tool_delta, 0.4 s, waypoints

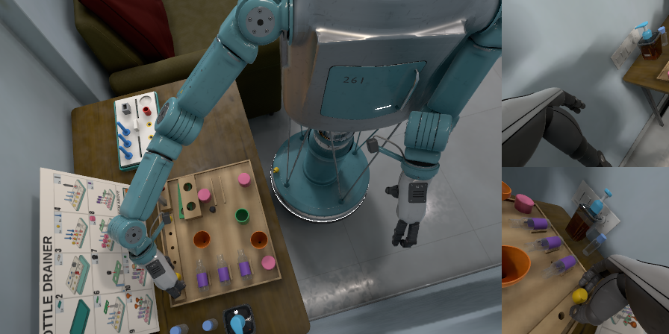R -274 931 78, 0 100 0, 49 1 -87, 36, tips 15 21 124, 24 72 125, 6 73 125. L 265 742 188, 0 100 0, -1 0 100, 96, tips 15 12 123, 21 -106 124, 4 -106 125. Base. Camera 1717, -7 92 39, 100 7 0

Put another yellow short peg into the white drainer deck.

R500500500500500500489t500506500i500495500m500495500 L500500500 B500500500
